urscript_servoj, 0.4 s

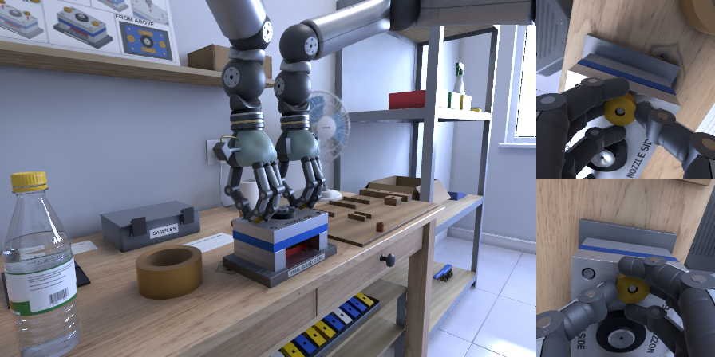R joints 104 6 -116 89 -67 17 -22, 517 -8 872, -6 -1 -100, -97 -23 6, 21, tips 0 -14 143, 23 4 142, 0 25 147, -23 5 142. L joints 107 24 -120 100 -64 15 -2, 517 122 873, -6 -2 -100, 97 23 -6, 22, tips 0 16 143, 23 -6 142, 0 -23 147, -23 -6 142. Torso joints 701. Base. Camera 116 492 1017, 69 -70 -15, -71 -70 -2
servoj([1.8165, 0.1103, -2.0305, 1.5448, -1.1666, 0.3050, -0.3770]) # right
rq_move(212) # right
set_thumb([0.000, -0.014, 0.143]) # right
set_index([0.023, 0.004, 0.142]) # right
set_middle([0.000, 0.025, 0.147]) # right
set_ring([-0.023, 0.005, 0.142]) # right
servoj([1.8674, 0.4165, -2.1013, 1.7427, -1.1207, 0.2566, -0.0403]) # left
rq_move(211) # left
set_thumb([0.000, 0.016, 0.143]) # left
set_index([0.023, -0.006, 0.142]) # left
set_middle([0.000, -0.023, 0.147]) # left
set_ring([-0.023, -0.006, 0.142]) # left
set_torso([0.701])
set_base([0.000, 0.000, 0.0000])

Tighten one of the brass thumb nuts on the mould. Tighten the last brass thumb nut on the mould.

servoj([1.7244, 0.1995, -1.8987, 1.5805, -1.2440, 0.1935, 0.5061]) # right
rq_move(242) # right
set_thumb([0.000, -0.001, 0.137]) # right
set_index([0.023, 0.006, 0.143]) # right
set_middle([0.000, 0.004, 0.141]) # right
set_ring([-0.023, 0.006, 0.143]) # right
servoj([1.9453, 0.3289, -2.2176, 1.7671, -1.0350, 0.2851, -0.8846]) # left
rq_move(242) # left
set_thumb([0.000, -0.002, 0.134]) # left
set_middle([0.000, -0.001, 0.140]) # left
set_ring([-0.023, -0.005, 0.142]) # left
set_torso([0.702])
